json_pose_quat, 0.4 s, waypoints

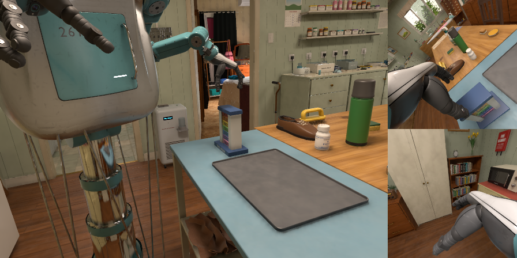R 412 -147 431, 64 29 -71, 42 -91 0, 96, tips 15 -12 123, 21 106 124, 4 106 125. L 89 527 267, 2 2 -100, -45 -89 -3, 80, tips 15 0 125, 21 -94 126, 4 -94 125. Base. Camera 720 -245 416, -71 64 -30, 68 73 -7
{"right": {"position": [0.412, -0.147, 0.431], "rotation": [0.081, -0.904, -0.198, -0.369], "gripper": 0.096, "thumb": [0.015, -0.012, 0.123], "index": [0.021, 0.106, 0.124], "middle": [0.004, 0.106, 0.125]}, "left": {"position": [0.089, 0.527, 0.267], "rotation": [0.013, -0.973, 0.231, -0.010], "gripper": 0.080, "thumb": [0.015, 0.000, 0.125], "index": [0.021, -0.094, 0.126], "middle": [0.004, -0.094, 0.125]}, "base": [0.000, 0.000, 0.000]}

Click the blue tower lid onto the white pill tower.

{"left": {"position": [0.065, 0.542, 0.276], "rotation": [0.056, -0.971, 0.234, -0.015], "gripper": 0.096, "thumb": [0.015, 0.012, 0.123], "index": [0.021, -0.106, 0.125], "middle": [0.004, -0.106, 0.125]}}
